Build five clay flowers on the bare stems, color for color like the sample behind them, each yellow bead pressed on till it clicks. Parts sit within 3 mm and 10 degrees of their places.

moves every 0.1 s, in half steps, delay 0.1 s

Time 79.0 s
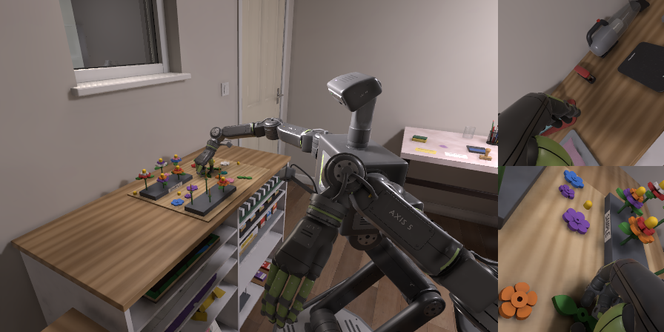C523 R448655585500600500434500425008t517530607i518562608m507543574r490541566l478539559e532592587 L518596347500600500571500570096t515512623i521394624m504394625r487393622l472396602e594587333

Rt500502500i500495500
Rt500502500
Rt500500499i500499499
Rt501502498i501498498m500500498r500500498l501500498
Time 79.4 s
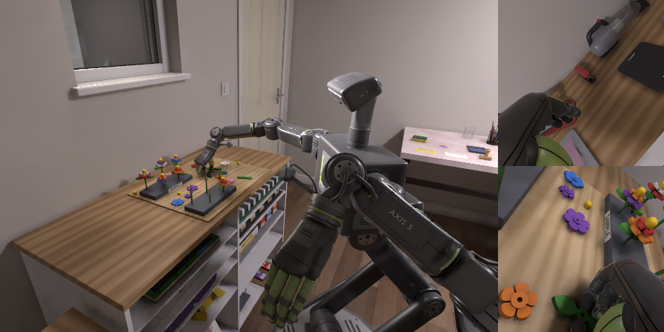C523 R448655585500600500434500425004t517532607i518559608m507543574r490541566l478539559e532592587 L518596347500600500571500570096t515512623i521394624m504394625r487393622l472396602e594587333

Rm500500497r500500497
R501500501t500503499i500496499m500500497l501500497
Rm500500497r500500497
Rm500500497l500500498
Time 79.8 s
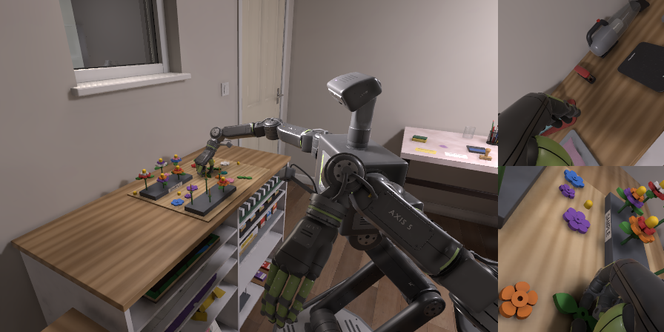C523 R449655585500600500434500425003t518533606i518559607m507543570r491540562l479540556e532592587 L518596347500600500571500570096t515512623i521394624m504394625r487393622l472396602e594587333

Rm500500497r499500497l500500498
R501498501
R501492501m500500497r500501497l500501498
R501480499e501484501 Le500498500
